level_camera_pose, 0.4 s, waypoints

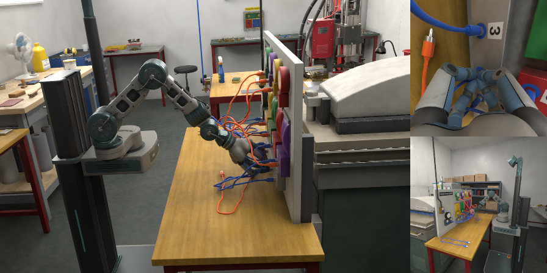R 186 643 1308, 79 61 -5, 39 -56 -73, 5, tips 0 -17 155, 9 0 157, 0 6 157, -16 0 154. Base. Camera 1522, -3 36 93, 100 7 0
R546661577579561495539444427005t500500500i500500500m500500500r500500500 B500500500

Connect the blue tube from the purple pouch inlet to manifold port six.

R549659577580561496539444427000t500530479i453500452m500454452r542500462
